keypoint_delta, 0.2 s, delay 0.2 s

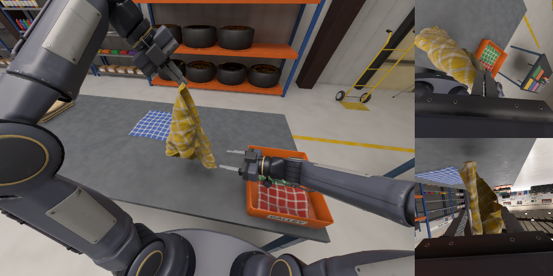R 73 434 314, -86 31 40, -42 -1 -91, 66. L -74 170 403, 56 82 13, 78 -57 27, 3. Base. Head 10 45. Camera 1469, 0 71 71, 100 0 0

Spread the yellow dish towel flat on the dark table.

R489494499492504479505475530 L500500500496502499503497501 B500500500 E500500
